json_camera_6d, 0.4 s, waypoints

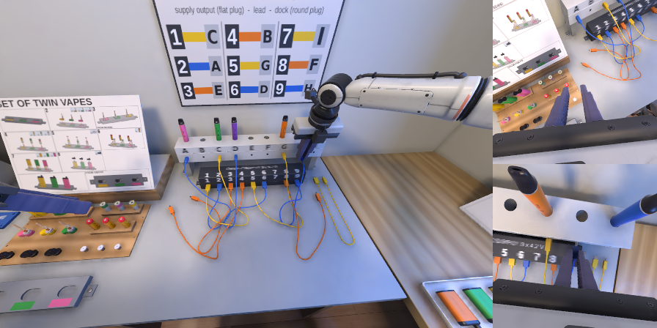R 202 -30 599, -1 54 84, 100 -5 5, 11. L -345 83 330, 14 35 92, 96 19 -22, 26. Base. Head -4 42. Camera 499, 0 -74 -67
{"right": {"position": [0.202, -0.030, 0.599], "rotation": [-0.066, -0.840, 0.539, 0.998, -0.048, 0.048], "gripper": 0.011}, "left": {"position": [-0.345, 0.083, 0.330], "rotation": [0.252, -0.916, 0.312, 0.957, 0.189, -0.218], "gripper": 0.026}, "base": [0.000, 0.000, 0.000], "head": [-0.062, 0.739]}

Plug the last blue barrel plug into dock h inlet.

{"right": {"position": [0.201, -0.042, 0.613], "rotation": [-0.067, -0.841, 0.538, 0.998, -0.049, 0.048], "gripper": 0.000}, "left": {"position": [-0.345, 0.083, 0.331], "rotation": [0.250, -0.915, 0.317, 0.959, 0.190, -0.210], "gripper": 0.026}, "base": [0.000, 0.000, 0.000], "head": [-0.062, 0.740]}
